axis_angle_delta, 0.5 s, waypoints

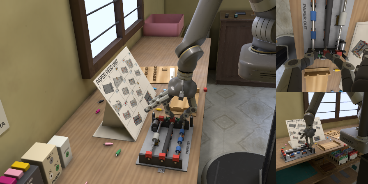R 376 348 76, 14 3 -99, 98 12 14, 23, tips 0 -25 175, 30 125 157, 0 21 176, -30 124 158. Base. Camera 146 1275 686, 35 -81 -46, -93 -37 -6

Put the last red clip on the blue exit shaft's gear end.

position: 0.0 -1.2 2.1; rotation: -0.04 0.80 0.60 3.1; gripper: 3.7; thumb: 0.0 0.0 0.0; index: 0.0 0.0 0.0; middle: 0.0 1.4 0.8; ring: 0.0 0.0 0.0
base: 0.0 0.0 0.0
